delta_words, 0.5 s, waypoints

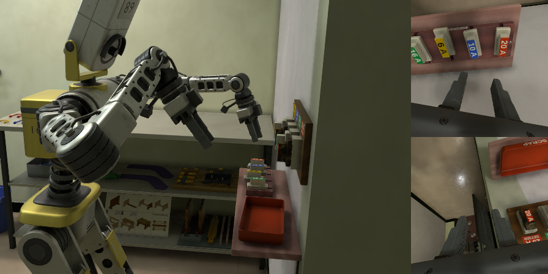R 10 268 942, 60 80 -7, 11 0 99, 38. L 200 417 1530, 35 93 -7, 42 -9 90, 38. Camera 576, 1 27 96, 100 -2 0

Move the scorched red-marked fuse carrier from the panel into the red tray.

R right 156 down 32 away 118 tipnear 2 tipright 18 L right 17 down 72 away 55 tipaway 1 ccw 15 tipleft 21
